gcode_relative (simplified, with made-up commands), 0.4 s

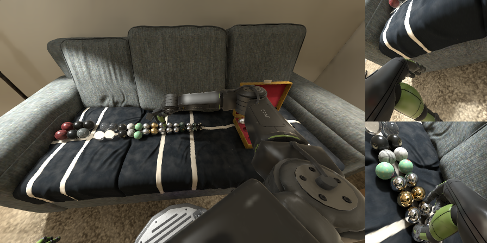R 569 -173 77, -1 -1 -100, 98 21 -1, 32, tips 15 14 124, 15 79 125, 6 44 75, -10 40 66, -21 39 60. L 264 350 -26, 0 0 -100, -100 0 0, 96, tips 15 12 123, 21 -106 124, 4 -106 125, -13 -107 122, -28 -104 102. Base. Head -30 45. Camera 90 -40 579, 61 -35 -71, -50 -87 0

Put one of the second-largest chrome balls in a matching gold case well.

T1 G91 G1 X32.7 Y57.2 Z-8.2 A-0.2 B0.2 C7.7 S32.0
